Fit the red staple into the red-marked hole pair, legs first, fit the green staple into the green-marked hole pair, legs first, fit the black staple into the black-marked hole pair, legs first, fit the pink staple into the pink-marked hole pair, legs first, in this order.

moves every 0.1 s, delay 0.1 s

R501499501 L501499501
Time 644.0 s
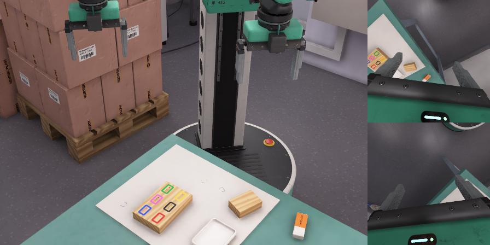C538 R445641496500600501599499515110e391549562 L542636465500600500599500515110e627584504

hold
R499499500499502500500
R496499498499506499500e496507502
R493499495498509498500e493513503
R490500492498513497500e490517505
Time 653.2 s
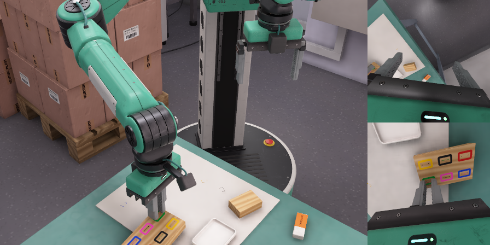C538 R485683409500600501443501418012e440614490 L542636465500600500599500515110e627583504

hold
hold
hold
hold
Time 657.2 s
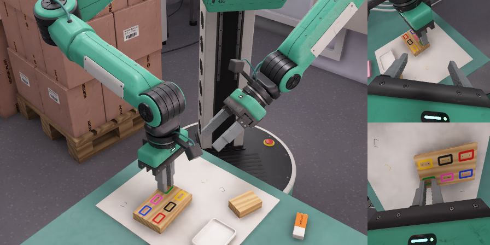C538 R488685430500600500443500418012e424616498 L510666447429557459474534591088e605567504

L489511489502484511500e489526494
L489511488502484511500e493533493
L488512488503485511500e497538493
L489512489503485511500e500541494
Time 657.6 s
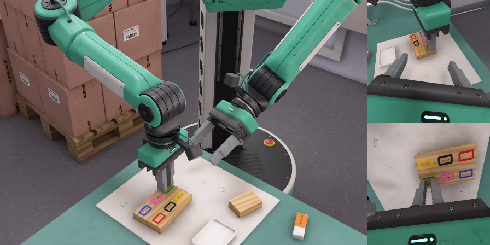C538 R488685430500600500443500418012e424616498 L505671442432548445450524583088e599576502

L489512489502485512500e503544496
L490512489502484512500e502549497
Re503498497 L491513489502484511500e502552500
L492512490502486510500e500549502
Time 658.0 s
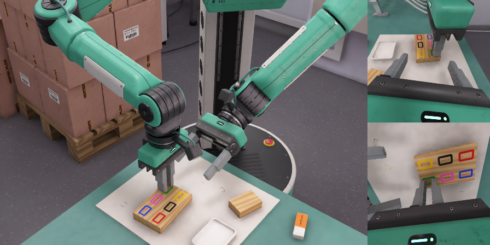C538 R488685430500600500443500418012e424616498 L500677436438539432430511570088e600593500

L494509492502490508500e498539503
L497506495501494505500e498526503
hold
L500499501500499501500
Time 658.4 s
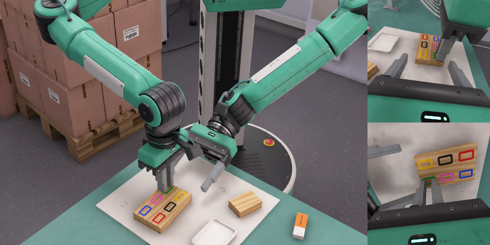C538 R488685430500600500443500418012e424615498 L497681432445535424419500558088e600609501

hold
hold
L498500499
L496501496
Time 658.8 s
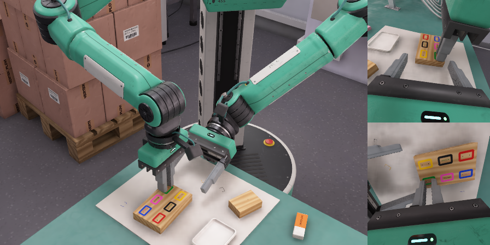C538 R488685430500600500443500418012e424615498 L497681432446534423418500558088e599609501

L493502493500499500500e491514502
L491502491500499500492e494520504
L490504491e489518504
L491503491499499501500
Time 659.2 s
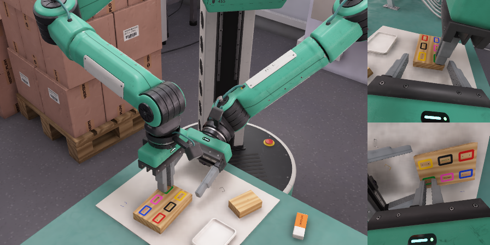C538 R488685430500600500443500418012e424615498 L494682429446534423418500557080e597614502

L492502493
L494502495
hold
hold
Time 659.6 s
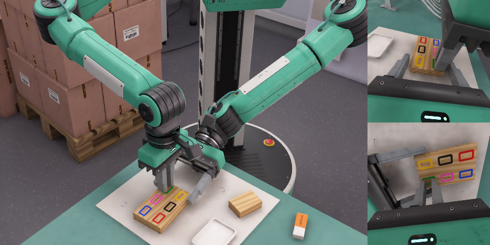C538 R488685430500600500442500418012e424615498 L490684425447533422417499556080e592618503

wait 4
L501498501
L501497502
hold
hold
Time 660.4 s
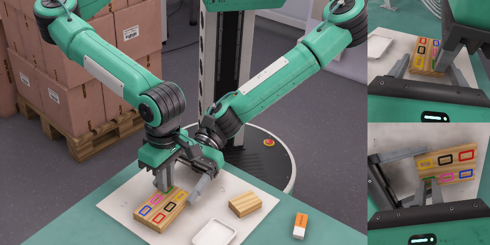C538 R488685430500600500442500418012e424615498 L490684425447533422417499556080e592618503

hold
L502499500
hold
L502499500
L501499501
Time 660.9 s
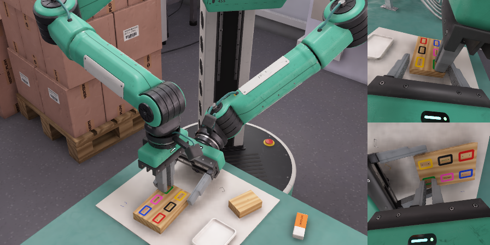C538 R488685430500600500442500418012e424615498 L490684425447533422417499556080e593617503

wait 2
L501499501500500500496
L501499501500500500493
hold
L501498501500500500497
